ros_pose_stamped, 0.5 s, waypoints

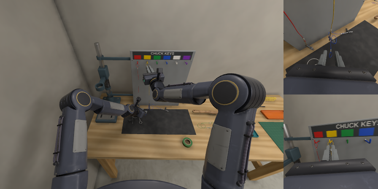R 692 -41 406, 97 24 8, 25 -97 0, 5. L 636 -15 63, 54 -49 -68, -67 -74 0, 26. Base. Head 0 44. Camera 57 0 793, 72 0 -69, 0 -100 0
right_pose: {position: {x: 0.6921, y: -0.0406, z: 0.4064}, orientation: {x: -0.674, y: -0.083, z: -0.729, w: 0.092}}
right_gripper: {position: 0.0046}
left_pose: {position: {x: 0.6360, y: -0.0154, z: 0.0631}, orientation: {x: 0.856, y: -0.329, z: 0.372, w: 0.141}}
left_gripper: {position: 0.0256}
base: {forward: 0.0000, left: 0.0000, turn_left: 0.000}
head: {pan: 0.001, tilt: 0.761}

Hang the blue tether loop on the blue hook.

right_pose: {position: {x: 0.6924, y: -0.0407, z: 0.4062}, orientation: {x: -0.674, y: -0.083, z: -0.729, w: 0.091}}
right_gripper: {position: 0.0000}
left_pose: {position: {x: 0.6520, y: -0.0292, z: 0.0423}, orientation: {x: 0.856, y: -0.329, z: 0.372, w: 0.141}}
left_gripper: {position: 0.0226}
head: {pan: 0.002, tilt: 0.759}
